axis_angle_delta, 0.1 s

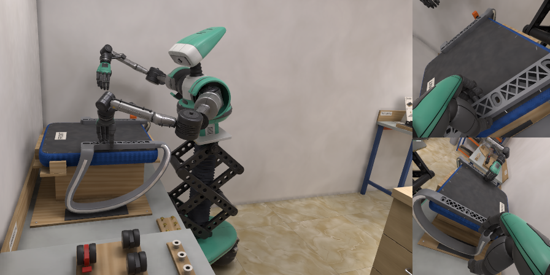R 470 -369 419, -1 0 -100, 16 99 0, 56, tips 15 11 124, 21 82 126, 4 82 126, -13 82 122, -28 85 110. L 494 208 275, -7 7 -100, 3 100 7, 34, tips 15 -20 125, 21 -69 125, 4 -70 125, -12 -70 122, -27 -67 109. Base. Camera 612 1533 739, -37 -88 -30, -93 35 10

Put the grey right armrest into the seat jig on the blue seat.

right position: 0.0 0.0 0.0; gripper: 5.6; thumb: 0.0 0.0 0.0; index: 0.0 0.0 0.0; middle: 0.0 0.0 0.0; ring: 0.0 0.0 0.0; little: 0.0 -0.1 0.0
left position: -0.1 0.0 -0.3; rotation: 0.72 0.11 0.68 0.7; gripper: 2.0; thumb: 0.2 -3.3 -1.1; index: -0.1 1.7 -0.5; middle: 0.0 0.7 -0.2; ring: 0.0 0.3 0.0; little: 0.0 0.1 0.0
base: 0.0 0.0 0.0
